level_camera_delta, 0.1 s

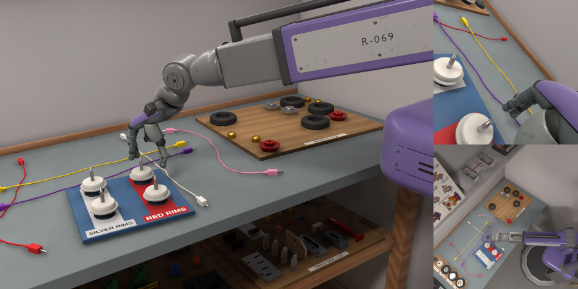R -169 389 903, 0 100 -1, -81 0 59, 74, tips 15 3 122, 23 92 122, 6 92 123, -9 32 78, -19 32 70. Base. Camera 447, -1 37 93, 100 3 0

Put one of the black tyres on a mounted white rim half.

R522493547501501500518t500491500i500509498m500509500r500500499l500500500 B500500500
